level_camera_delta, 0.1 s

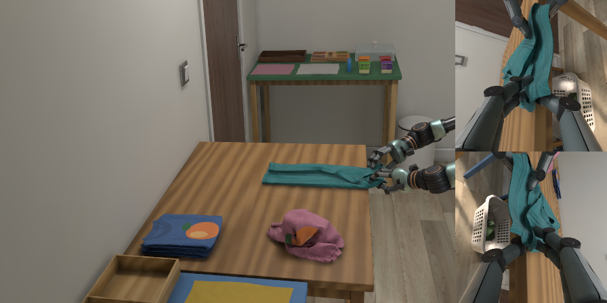R 478 840 1725, -85 35 -39, -41 -91 9, 0, tips 0 -7 147, 12 9 149, -12 10 147. L 453 842 1617, -62 35 71, 41 91 -9, 0, tips 0 4 145, 12 -4 148, -12 -6 146. Base. Camera 861, -3 39 92, 100 7 0

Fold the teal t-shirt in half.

R499483501497499490500t500527484i500476488m500478490 L500483499498502489500t500477486i500521488m500518491 B500500500
